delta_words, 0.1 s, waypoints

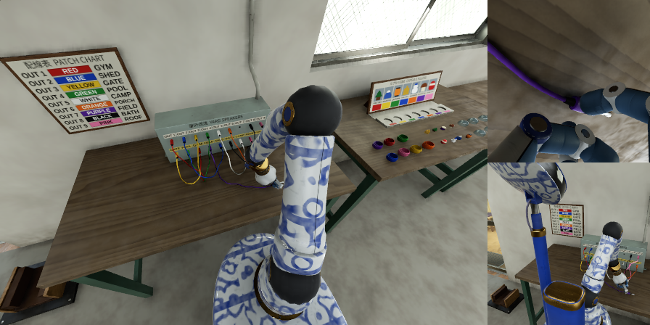R 125 688 471, 34 93 16, 85 -37 37, 29, tips 0 28 102, 17 9 133, -17 10 133. Base. Camera 705, 0 75 66, 100 0 0

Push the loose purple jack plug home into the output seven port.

R left 2 down 16 cw 1 close 1t500499499i500500500m500500500 B500499500
